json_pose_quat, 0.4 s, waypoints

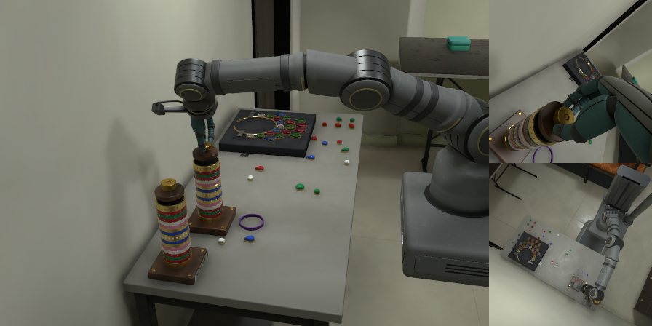R 613 27 212, 0 -1 -100, 12 -99 1, 25, tips 12 20 105, 19 57 105, 3 58 105. Base. Camera 262 980 709, 23 -85 -48, -97 -24 -4
{"arm": {"position": [0.613, 0.027, 0.212], "rotation": [0.003, 0.998, 0.062, 0.002], "gripper": 0.025, "thumb": [0.012, 0.020, 0.105], "index": [0.019, 0.057, 0.105], "middle": [0.003, 0.058, 0.105]}, "base": [0.000, 0.000, 0.000]}

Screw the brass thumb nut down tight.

{"arm": {"position": [0.611, 0.028, 0.212], "rotation": [0.000, 0.897, 0.443, 0.000], "gripper": 0.037, "thumb": [0.013, 0.014, 0.104], "index": [0.019, 0.064, 0.105], "middle": [0.003, 0.065, 0.105]}}
